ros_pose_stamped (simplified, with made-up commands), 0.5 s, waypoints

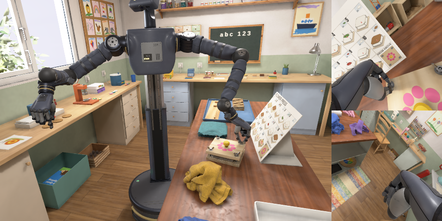R 578 -445 294, 0 -1 -100, 100 0 0, 0, tips 21 44 80, 17 48 125, 6 43 74, -10 40 66, -22 39 60. L 428 460 72, 0 0 -100, -32 -95 0, 1, tips 16 -35 124, 16 -58 125, 6 -44 72, -10 -41 64, -21 -39 58. Base. Camera 1413 5 629, -94 4 -34, 6 100 -5
right_pose: {position: {x: 0.5779, y: -0.4452, z: 0.2942}, orientation: {x: 0.707, y: 0.707, z: -0.002, w: 0.002}}
right_gripper: {position: 0.0000}
right_thumb: {thumb_x: 0.0208, thumb_y: 0.0442, thumb_z: 0.0805}
right_index: {index_x: 0.0172, index_y: 0.0480, index_z: 0.1246}
right_middle: {middle_x: 0.0062, middle_y: 0.0434, middle_z: 0.0744}
right_ring: {ring_x: -0.0102, ring_y: 0.0402, ring_z: 0.0663}
right_little: {little_x: -0.0219, little_y: 0.0390, little_z: 0.0598}
left_pose: {position: {x: 0.4279, y: 0.4598, z: 0.0723}, orientation: {x: 0.987, y: -0.164, z: -0.001, w: 0.000}}
left_gripper: {position: 0.0013}
left_thumb: {thumb_x: 0.0161, thumb_y: -0.0347, thumb_z: 0.1241}
left_index: {index_x: 0.0160, index_y: -0.0581, index_z: 0.1252}
left_middle: {middle_x: 0.0064, middle_y: -0.0440, middle_z: 0.0724}
left_ring: {ring_x: -0.0100, ring_y: -0.0405, ring_z: 0.0642}
left_little: {little_x: -0.0210, little_y: -0.0387, little_z: 0.0581}
base: {forward: 0.0000, left: 0.0000, turn_left: 0.000}

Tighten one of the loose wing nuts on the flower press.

right_pose: {position: {x: 0.5781, y: -0.4450, z: 0.2941}, orientation: {x: 0.702, y: 0.712, z: 0.001, w: 0.001}}
right_thumb: {thumb_x: 0.0207, thumb_y: 0.0441, thumb_z: 0.0804}
right_index: {index_x: 0.0169, index_y: 0.0478, index_z: 0.1247}
right_middle: {middle_x: 0.0061, middle_y: 0.0438, middle_z: 0.0740}
right_ring: {ring_x: -0.0104, ring_y: 0.0396, ring_z: 0.0670}
right_little: {little_x: -0.0218, little_y: 0.0390, little_z: 0.0597}
left_pose: {position: {x: 0.4283, y: 0.4597, z: 0.0724}, orientation: {x: 0.933, y: -0.361, z: -0.001, w: 0.000}}
left_gripper: {position: 0.0000}
left_thumb: {thumb_x: 0.0156, thumb_y: -0.0400, thumb_z: 0.1221}
left_index: {index_x: 0.0169, index_y: -0.0521, index_z: 0.1231}
left_middle: {middle_x: 0.0065, middle_y: -0.0441, middle_z: 0.0668}
left_ring: {ring_x: -0.0100, ring_y: -0.0404, ring_z: 0.0598}
left_little: {little_x: -0.0207, little_y: -0.0398, little_z: 0.0540}
base: {forward: 0.0000, left: 0.0003, turn_left: 0.001}
